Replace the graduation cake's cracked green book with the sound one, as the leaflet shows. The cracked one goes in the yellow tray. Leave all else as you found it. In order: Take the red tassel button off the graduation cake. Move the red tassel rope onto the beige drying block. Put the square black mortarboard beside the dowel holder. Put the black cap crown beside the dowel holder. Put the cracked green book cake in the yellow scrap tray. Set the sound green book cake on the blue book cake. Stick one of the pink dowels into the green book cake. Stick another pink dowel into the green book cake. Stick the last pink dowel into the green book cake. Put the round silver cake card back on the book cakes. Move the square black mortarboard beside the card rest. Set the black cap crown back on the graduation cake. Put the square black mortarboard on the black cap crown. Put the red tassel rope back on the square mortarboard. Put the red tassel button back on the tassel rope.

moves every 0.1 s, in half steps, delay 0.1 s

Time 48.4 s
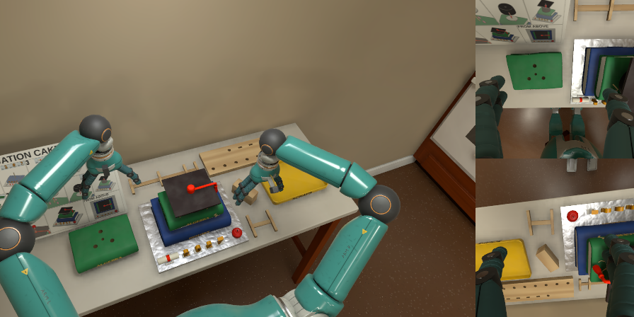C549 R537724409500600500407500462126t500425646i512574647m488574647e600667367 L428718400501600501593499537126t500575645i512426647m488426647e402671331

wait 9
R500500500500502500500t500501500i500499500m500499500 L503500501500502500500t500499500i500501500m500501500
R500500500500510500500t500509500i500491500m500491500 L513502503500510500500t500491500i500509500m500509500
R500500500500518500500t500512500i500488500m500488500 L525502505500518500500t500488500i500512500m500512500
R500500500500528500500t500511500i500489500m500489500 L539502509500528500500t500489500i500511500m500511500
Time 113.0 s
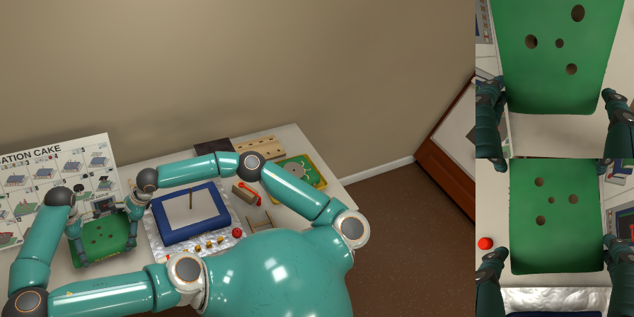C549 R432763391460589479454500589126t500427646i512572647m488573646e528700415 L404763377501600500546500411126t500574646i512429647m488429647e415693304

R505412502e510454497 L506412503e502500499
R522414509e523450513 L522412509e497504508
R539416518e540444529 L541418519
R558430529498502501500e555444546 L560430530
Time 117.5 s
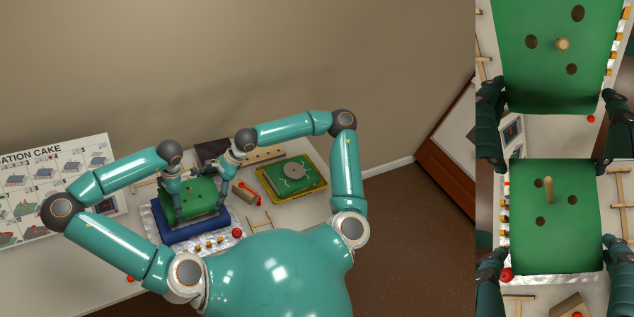C549 R500744422459589481457500590126t500427646i512571648m488572647e596681449 L471745408501600500543499410126t500574646i512429647m488429647e416687358

R501528497 L502526499
R500520500 L502518499
R500512500 L500512500
R500504500 Lt500488504m500511503
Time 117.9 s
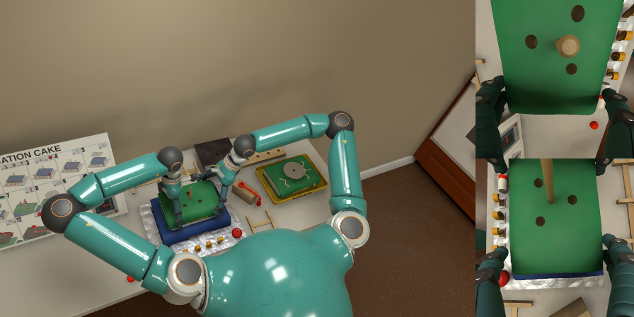C549 R500750422459589481457500590126t500427645i512571648m488572647e595684450 L471751408501600500543499410126t500574646i512429647m488429647e415690359

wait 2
R500502500t500506502i500494502m500497501 L501498502t500494502i500505502m500505502
Rt500501500i500500501m500500501 Lt500499500i500499500m500499500
R500500500t500499500i500502499m500501500 L500496500t500501500i500498500m500498500
R500494500t500498500i500502499m500502499 L502492499t500502499i500497499m500497499
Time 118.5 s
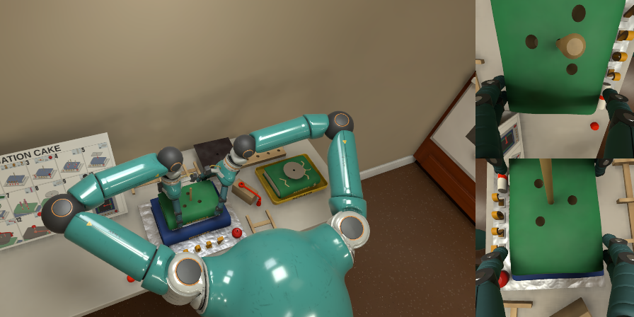C549 R500751422459589480457500590126t500426645i512572648m488574646e595684450 L471751408501600499543499410126t500575645i512428647m488428647e415690359

R500480500t500497499i500503498m500502498 L502478499t500503498i500497498m500497498
R502462499t500493496i500508495m500507496 L499462498t500507496i500493495m500492495
R508450503t500490494i500510494m500510494e512474489 L491450496t500509495i500490494m500490494
R514444506t500492495m500508495 L485446492
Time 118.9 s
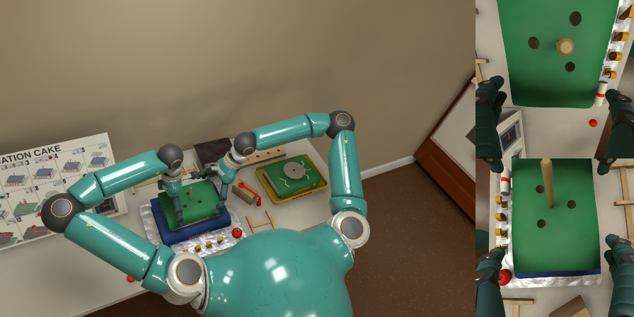C549 R500746422459589480457500590126t500422644i512576645m488577644e596683450 L471746408501600500543500410126t500579643i512424645m488424645e415688359

R527446513i500505497m500504497 L473446487m500495497e497480468
R537450519 L463450481t500501499
R533460517 L467462483
R525474509 L474474489
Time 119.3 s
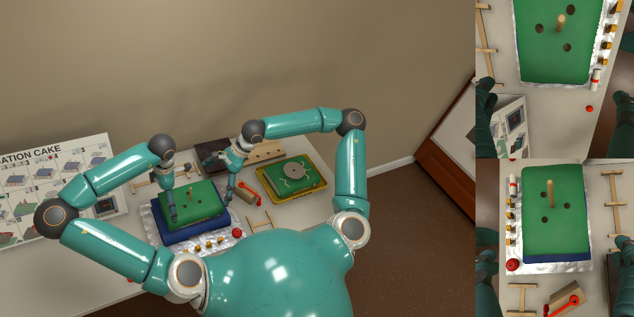C549 R505734425459589481457500590126t500414639i512584641m488585640e603678448 L465735406501600500543500410126t500586639i512416641m488416640e414685351

R512486505 L486486494
R504496503
hold
hold
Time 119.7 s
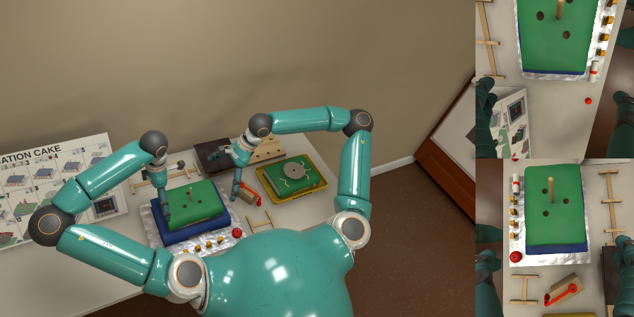C549 R509731426459589481457500590126t500414639i512584640m488585640e607677447 L462731404501600500543500410126t500586639i512416641m488415640e414685348

R507482505502498499500t500504503i500496503m500498502 L509478504t500495503i500505503m500504503
R519466515503494496500t500512507i500488506m500490506 L523458510500502500500t500488507i500512506m500512507
R544476533504486495500t500512507i500488506m500489507 L553466524500504500500t500488506i500512506m500512506
R567500551508480494500t500511504i500488504m500488505 L580484537t500490504i500511504m500513504e536474578
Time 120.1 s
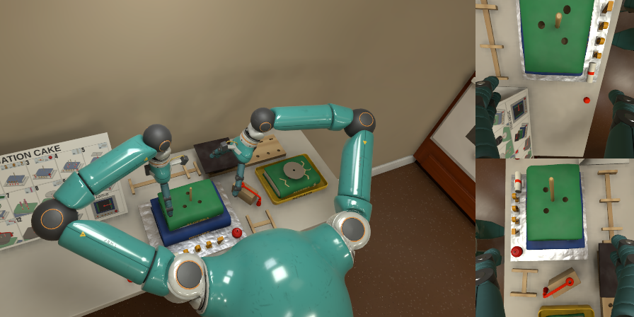C549 R512726428461590481454499589126t500420643i512578644m488580643e608677446 L465726406501600500542500409126t500579643i512422644m488422644e415683351

R579514561508478494500t500508501i500490501m500489502 L595494545500504500500t500493501i500510501m500511501e547472586
R580516560510476493500i500487500m500489500 L599498543500504500500i500513500m500513500
R580518560510474493500i500488500m500488500e551514489 L599502543500504500500t500497500i500511500m500512500
R580518560510474493500t500504500i500488500m500488500 L599500543500506500500t500493500i500505500m500505500
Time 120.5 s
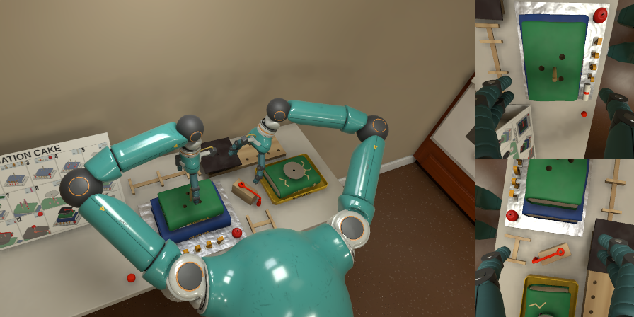C549 R529729441469593481439496579117t500430645i512563646m488565646e620681446 L486724415500600500539499408115t500570645i512437647m488438647e425678370

R583518561512476492500t500510500i500487500m500488500 L600504545t500490500i500505500m500504500
R583518561511476490500t500511500i500488500m500488500 L600508545502504499500t500490500e577490570
R580518560509476491500t500510500i500488500m500488500 L596520542502504499500t500501500m500503500e581494564
R580518560510474493500t500508500i500488500m500488500 L594530542502504499500t500497502i500507501m500507501e578504559
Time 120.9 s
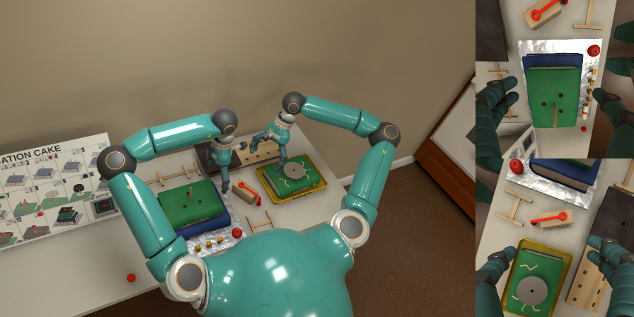C549 R545733453476596483426494568095t500439646i512550646m488552646e630685443 L505725424500600499536499407101t500561646i512443647m488442647e441675388

R580518560512474492500t500508500i500488500m500488500 L592538543502504499500t500498500i500501500m500501500
R580518560511476490500t500509500i500488500m500488500 L591542541502504499500t500498500i500501500m500501500
R580518560512476492500t500510500i500488500m500488500 L590544539502504499500t500493500i500504500m500504500
R580518560510474493500t500511500i500488500m500488500 L590544539502506499500t500499499i500498500m500498500
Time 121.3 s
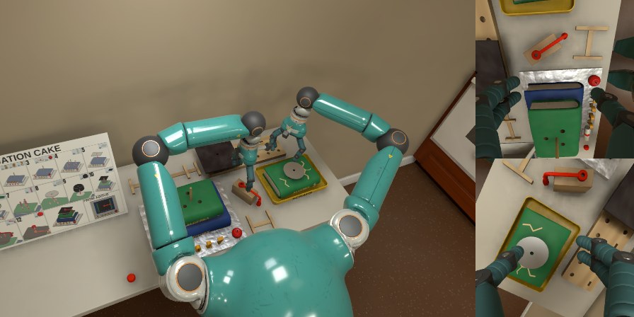C549 R565737469486598487413494550068t500450646i512535646m488537647e638688440 L528734435500600500533500406096t500559646i512446647m488446647e459678401

R580518560510474493500t500510500i500488500m500488500e520504487 L591544541t500499499e592524534
R580518560512476492500t500511500i500490500m500488500 L589544542500504500500e594524526
R580518560512476492500t500512500i500495500m500495500 L590542539
R580518560509474491500t500512500i500496500m500495500 L590542539502504499500
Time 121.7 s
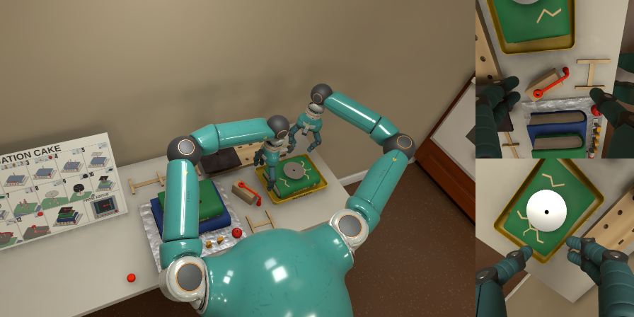C549 R583741482493599493405496532042t500463646i512522647m488523647e643690438 L548744444500600499530499405095t500557646i512444647m488444647e480684409

R575516554510476493500t500512500i500498500m500497500 L585540537502504499500
R565514547510480493500t500503500i500499500m500499500 L573536532502504499500
R550510535508484494500t500504499i500496499m500495499 L555528523
R533508525505490497500t500504500i500499500m500499500 L538518516502502499500
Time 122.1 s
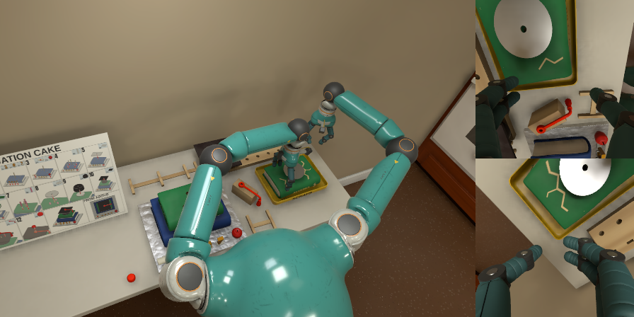C549 R599745494499600498401499516029t500474646i512519647m488520647e646692436 L566752452500600500527500404096t500557645i512444647m488444647e502692411

R516504514504496498500t500505500 L519508510
Rt500504500i500501500
Rt500504498i500497499m500497499 L500500500
Rt500502500i500501500m500501500
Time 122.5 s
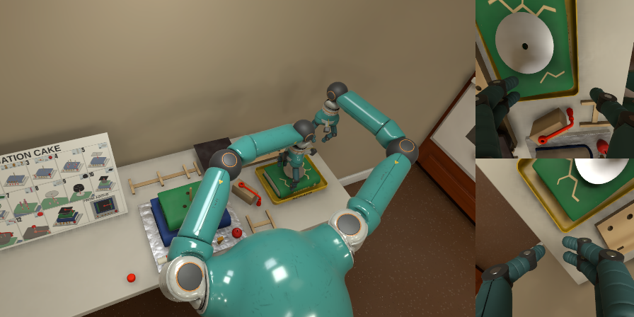C549 R603746496500600500401500513023t500479645i512518646m488519646e646693436 L569754454500600500526500404096t500557645i512444647m488444647e509695410

Rm500501500
hold
B500499501
B499494506
B499486512
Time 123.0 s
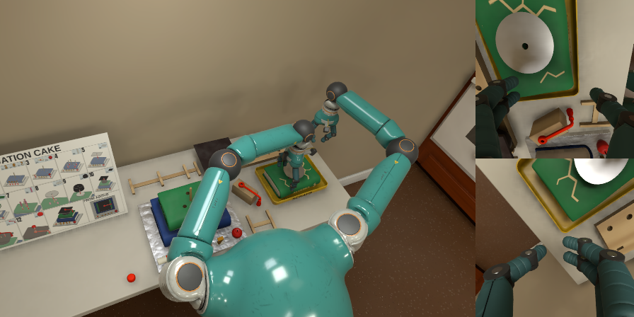C549 R602746496500600500401500512021t500480645i512519646m488519646e646693436 L569754454500600501527500404096t500557645i512444647m488444647e509695410

B499478517
B500473521
B500470525
B499468527
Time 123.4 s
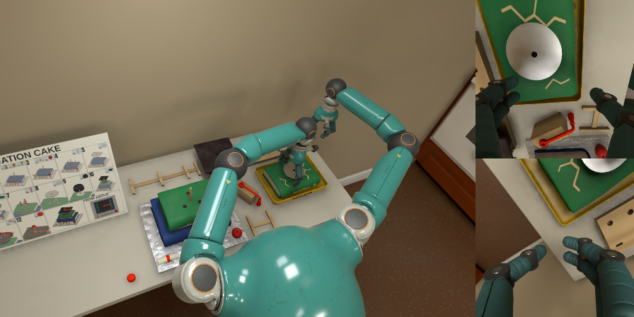C549 R603746503500600500400500507021t500480645i512519646m488519646e649693444 L572754458500600501532500405096t500557645i512444647m488444647e513695411

B499468527
B499470525
B500473522
B500478518
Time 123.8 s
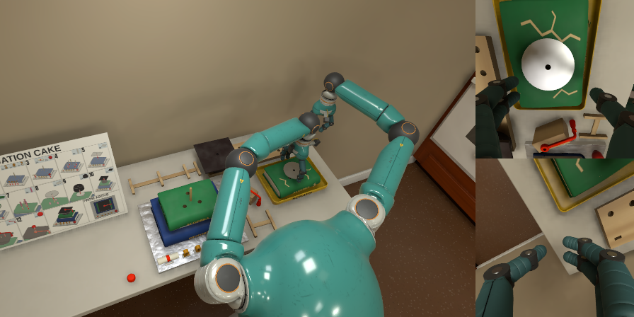C549 R602746511500600500400500499021t500480645i512519646m488519646e653693456 L575754464500600500540500408096t500557645i512444647m488444647e520695412

B500485512
B499492506
hold
hold
